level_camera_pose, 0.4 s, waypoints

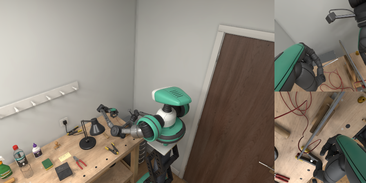R -96 1248 1279, -74 37 -56, 26 93 28, 7, tips 18 32 106, 18 63 108, 6 44 74, -10 40 66, -22 39 59. L -182 1171 1390, 32 95 0, -59 19 -78, 0, tips 17 -39 106, 19 -52 108, 7 -45 63, -10 -43 56, -22 -42 51. Base. Camera 1406, 2 52 85, 100 -3 0
R476812570426537444526593528007t500500500i500500500m500500500r500500500l500500500 L455793598532595500441519422000t500500500i500500500m500500500r500500500l500500500 B500500500

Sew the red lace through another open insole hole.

R470814573424537447527593526006r500500499 L453814595516599496429508430000t502485491i504514489l501500500
